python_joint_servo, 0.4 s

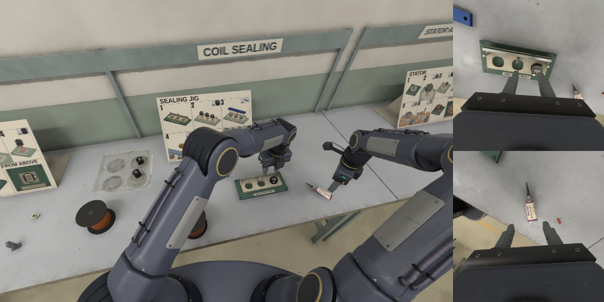R joints 28 29 4 95 -26 50 -62, 443 -414 107, 0 1 -100, 80 -60 0, 60. L joints -41 74 -3 53 -13 67 64, 504 -181 96, 1 0 -100, 30 -95 1, 41. Torso joints 530. Base. Head 0 49. Camera 51 -3 741, 66 0 -75, 0 -100 0
right.servo_j([0.497, 0.508, 0.071, 1.660, -0.459, 0.876, -1.081])
right.gripper.move(0.060)
left.servo_j([-0.723, 1.293, -0.056, 0.918, -0.232, 1.161, 1.122])
left.gripper.move(0.041)
torso.move(0.530)
base.move(0.000, 0.000, 0.000)
head.move(0.000, 0.852)

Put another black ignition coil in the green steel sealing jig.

left.servo_j([-0.672, 1.131, -0.122, 1.177, -0.206, 1.041, 1.252])
head.move(-0.003, 0.851)
